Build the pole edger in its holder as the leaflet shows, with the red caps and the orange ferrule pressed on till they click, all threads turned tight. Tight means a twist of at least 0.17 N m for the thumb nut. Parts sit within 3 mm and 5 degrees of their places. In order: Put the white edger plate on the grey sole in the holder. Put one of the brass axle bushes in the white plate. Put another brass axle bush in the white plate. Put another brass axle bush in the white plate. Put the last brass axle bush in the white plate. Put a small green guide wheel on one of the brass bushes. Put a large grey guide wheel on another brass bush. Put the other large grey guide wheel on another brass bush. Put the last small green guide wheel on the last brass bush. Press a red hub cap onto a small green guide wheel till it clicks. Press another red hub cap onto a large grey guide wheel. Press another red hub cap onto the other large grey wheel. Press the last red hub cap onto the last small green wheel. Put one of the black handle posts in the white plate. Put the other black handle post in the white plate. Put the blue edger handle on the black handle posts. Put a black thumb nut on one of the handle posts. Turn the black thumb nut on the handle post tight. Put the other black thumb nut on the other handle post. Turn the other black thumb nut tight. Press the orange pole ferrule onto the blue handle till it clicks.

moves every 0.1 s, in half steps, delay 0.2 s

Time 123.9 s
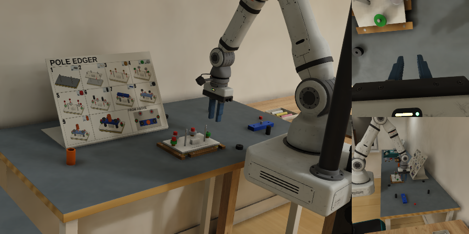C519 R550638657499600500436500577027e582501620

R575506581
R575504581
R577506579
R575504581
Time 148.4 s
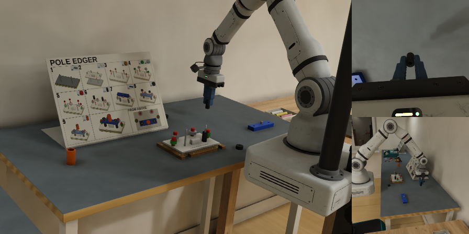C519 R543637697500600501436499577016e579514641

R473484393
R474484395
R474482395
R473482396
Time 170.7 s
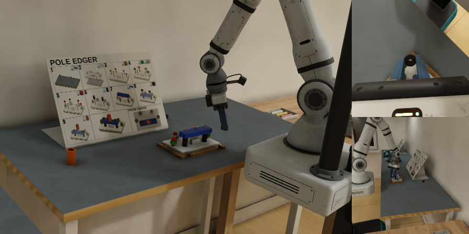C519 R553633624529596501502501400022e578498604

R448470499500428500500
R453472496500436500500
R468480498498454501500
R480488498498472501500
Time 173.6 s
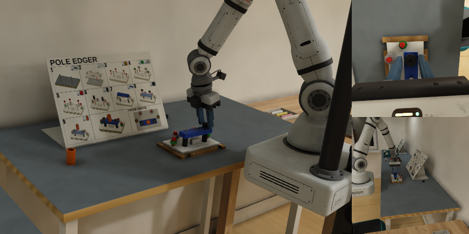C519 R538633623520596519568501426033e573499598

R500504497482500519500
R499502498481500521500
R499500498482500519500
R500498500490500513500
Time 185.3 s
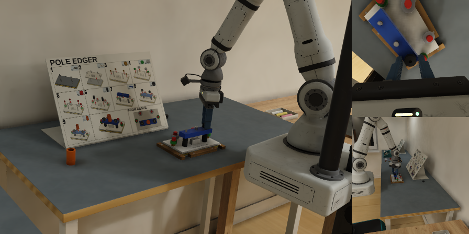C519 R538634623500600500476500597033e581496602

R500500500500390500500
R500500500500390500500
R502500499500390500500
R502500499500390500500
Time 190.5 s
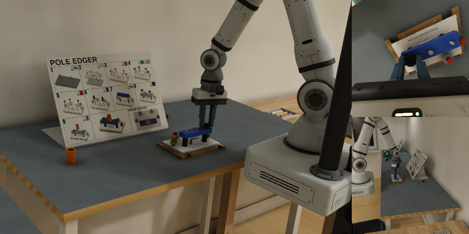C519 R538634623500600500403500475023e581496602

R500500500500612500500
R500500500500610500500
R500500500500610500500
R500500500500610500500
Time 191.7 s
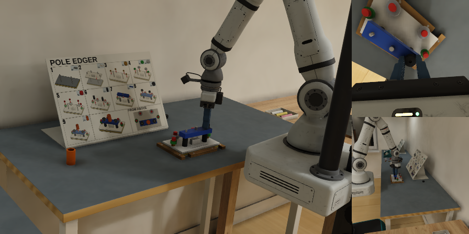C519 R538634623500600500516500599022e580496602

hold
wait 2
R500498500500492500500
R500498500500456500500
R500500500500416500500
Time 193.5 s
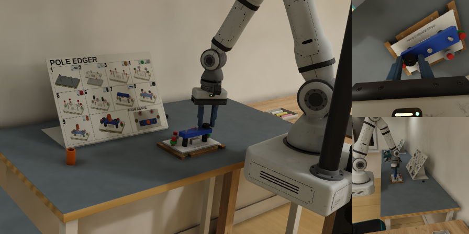C519 R538634623499600500406499465032e581496602

R500500500500390500500
R500500500502390499500
R500500500502390499500
R500500500500390500500
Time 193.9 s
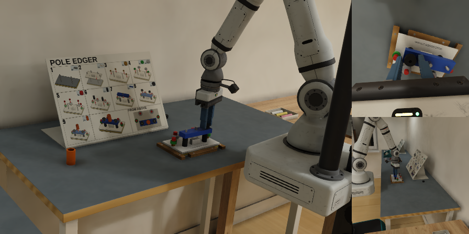C519 R538634623499600500459500409032e581496602

R500500500500390500500
R500500500500390500500
R502498499500390500500
R500498500500390500500
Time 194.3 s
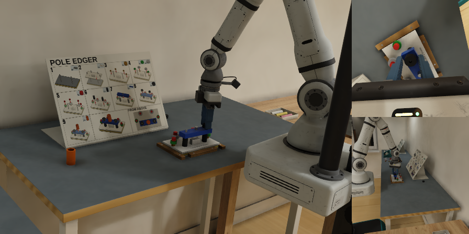C519 R538634623499600500536500407032e580496602

R500500500500390500500
R500500500500390500500
R500500500500390500500
R501500502500390500500
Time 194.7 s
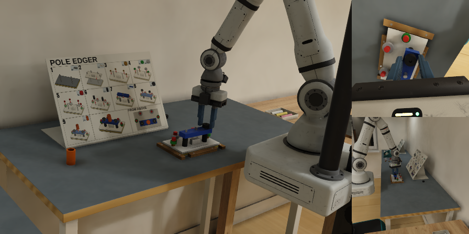C519 R538634623500600500592500460032e580496602

R500500500500390500500
R500500500500396500500
R500498500500434500500
R500500500500474500500
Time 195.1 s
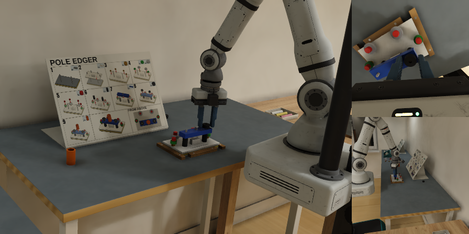C519 R538634623500600500593500537032e580496602

R500500500
R500500500500500500467
hold
hold
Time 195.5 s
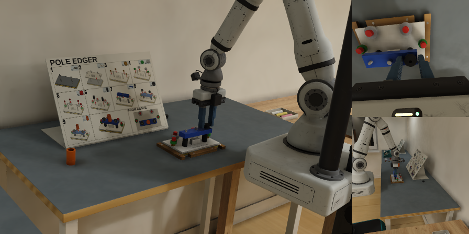C519 R538634623500600500577500563032e580496602

hold
hold
hold
R500500500500508500500
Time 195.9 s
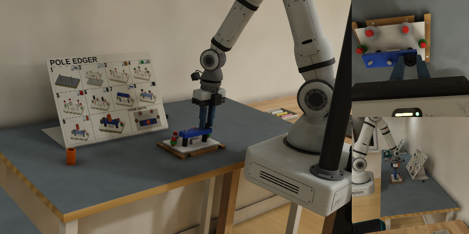C519 R538634623500600500577500563023e580496602

R500500500500544500500
R500500500500584500500
R500500500500606500500
R500500500500610500500
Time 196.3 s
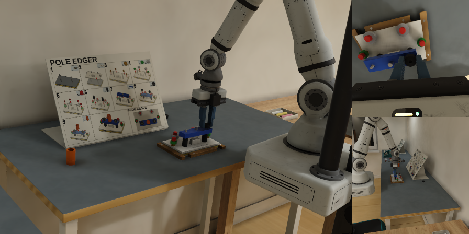C519 R538634623500600500589500546023e580496602

R500500500500610500500
R500500500500610500500
R500500500500610500500
R500500500500610500500
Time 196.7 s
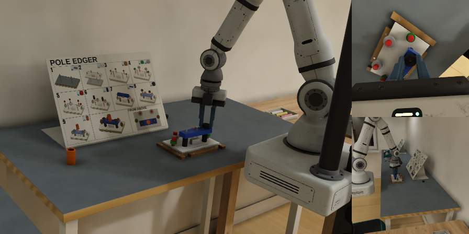C519 R538634623500600500595500469023e580496602

R500500500500610500500
R500500500500610500500
R500500500500610500500
R500500500500610500500
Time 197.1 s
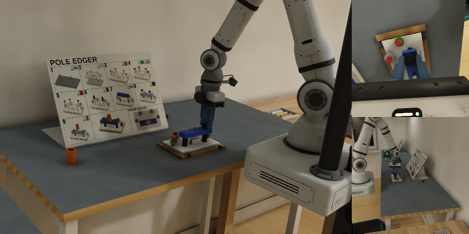C519 R538634623500600500545500411023e580496602

R500500500500610500500
R500500500500610500500
R500500500500610500500
R500500500500610500500
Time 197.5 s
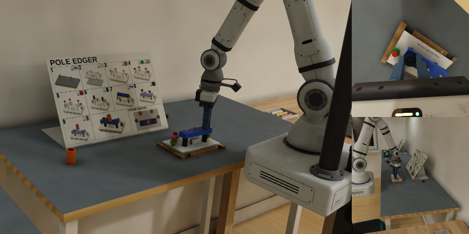C519 R538634623499600500468500405023e581496602

R500500500500610500500
R500500500500612500500
R500500500500612500500
R500500500500610500500
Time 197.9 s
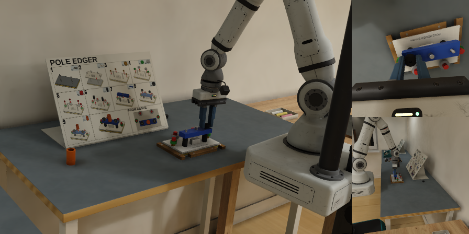C519 R538634623499600500410499456023e581496602

R500500500500610500500
R500500500500610500500
R500500500500610500500
R500500500500610500500
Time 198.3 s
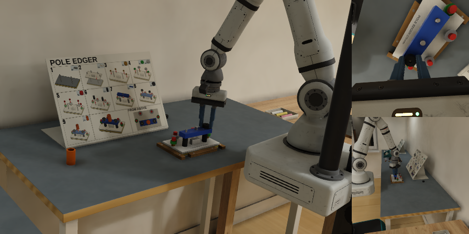C519 R538634623499600501406499534023e580496602

R500500500500610500500
R500500500500610500500
R500500500500610500500
R500500500500604500500
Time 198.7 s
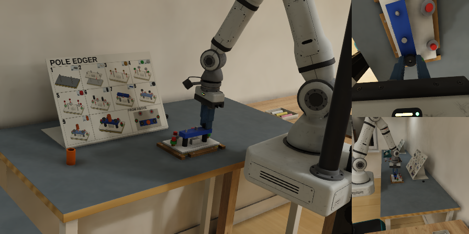C519 R538634623500600501458499591023e580496602

R500500500500566500500
R500500500500526500500
hold
hold
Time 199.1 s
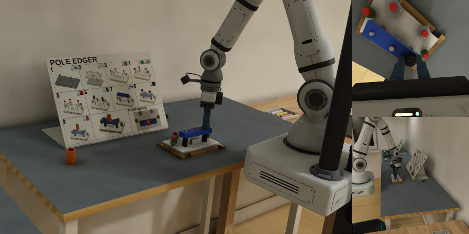C519 R538634623500600501515499599023e580496602

R500500500500500500510
hold
hold
hold
R502500499500492500500
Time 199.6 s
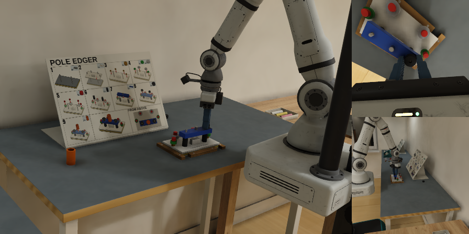C519 R538634623500600501516499599030e580496602

R502500499500456500500
R500498500500416500500
R500498500500394500500
R500500500500390500500
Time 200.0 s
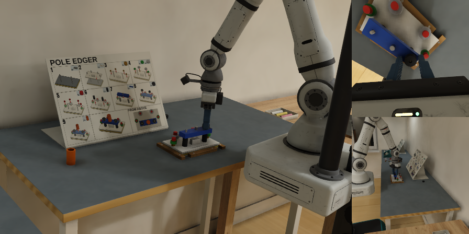C519 R538634623500600501504499600033e580496602

R500500500500390500500
R500500500499390498500
R500500500499390498500
R500500500500390500500
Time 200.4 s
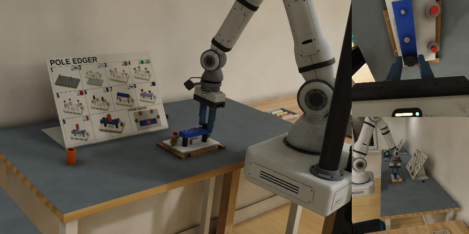C519 R538634623500600501433499574033e580496602

R500500500500390500500
R500498500500390500500
R500500500500390500500
R501500502500390500500
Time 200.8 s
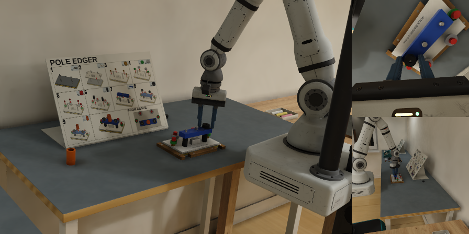C519 R538634623500600501400500504033e580496602

R501500502500390500500
R500500500500390500500
R499500498500390500500
R500500500500390500500
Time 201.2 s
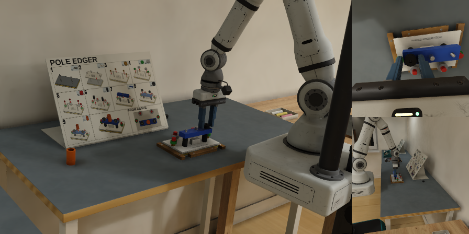C519 R538634623499600501427500432033e580496602

R500498500500390500500
R500498500500390500500
R500500500500390500500
R500500500500390500500
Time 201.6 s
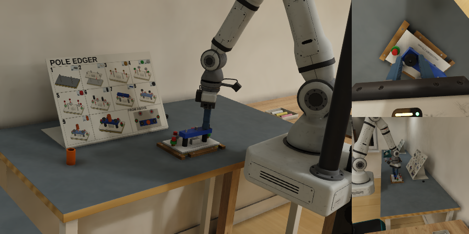C519 R538634623499600500497500400033e580496602

R500500500502390499500
R500500500502390499500
R502500499500390500500
R500500500500390500500
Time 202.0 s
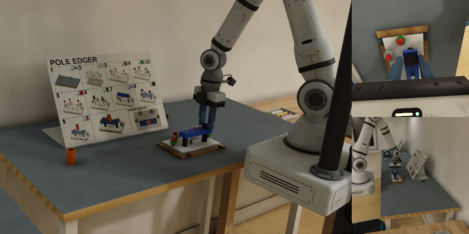C519 R538634623499600500569500428033e580496602

R500500500500390500500
R500500500500390500500
R500500500500390500500
R500498500500398500500
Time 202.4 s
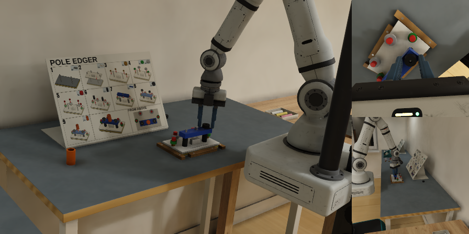C519 R538634623500600500600500499033e580496602

R500498500500434500500
R500500500500474500500
hold
R502500499500500500467
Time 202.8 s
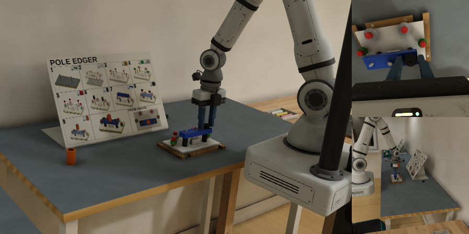C519 R538634623500600500579500561033e580496602

hold
hold
hold
hold
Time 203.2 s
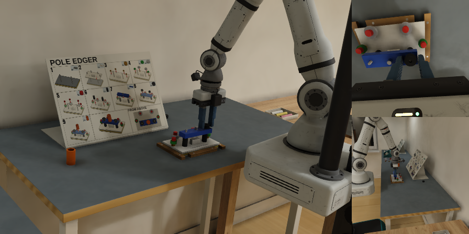C519 R538634623500600500578500563028e580496602

hold
R498500501500508500500
R498500501500546500500
R500500500500586500500
